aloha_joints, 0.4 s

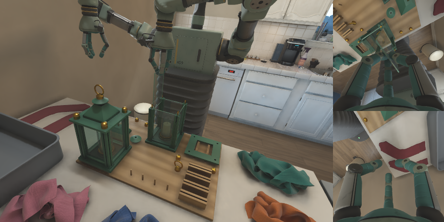R joints 144 66 -122 115 -107 122 -121, 369 -371 361, 0 0 -100, 55 -83 0, 34, tips 0 -25 146, 22 13 146, -22 13 146. L joints 127 6 -102 105 -82 89 -26, 364 -53 340, 0 -1 -100, 0 -100 1, 0, tips 0 9 146, 5 -4 146, -5 -4 145. Torso joints 392. Base. Camera 963 186 530, -83 -27 -50, -36 93 9
[2.211, 0.108, -1.772, 1.832, -1.427, 1.555, -0.449, 0.00, 0.000, 0.009, 0.146, 0.005, -0.004, 0.146, -0.005, -0.004, 0.145, 2.521, 1.158, -2.138, 2.009, -1.860, 2.131, -2.112, 0.24, 0.000, -0.025, 0.146, 0.022, 0.013, 0.146, -0.022, 0.013, 0.146, 0.392, 0.000, 0.000, 0.000]

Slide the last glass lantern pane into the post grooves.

[2.072, 0.084, -1.856, 1.933, -1.560, 1.395, -0.270, 0.16, 0.000, -0.013, 0.132, -0.019, 0.011, 0.124, 0.020, 0.012, 0.124, 2.521, 1.158, -2.138, 2.009, -1.861, 2.131, -2.112, 0.24, 0.000, -0.025, 0.146, 0.022, 0.013, 0.146, -0.022, 0.013, 0.146, 0.392, 0.000, 0.000, 0.000]
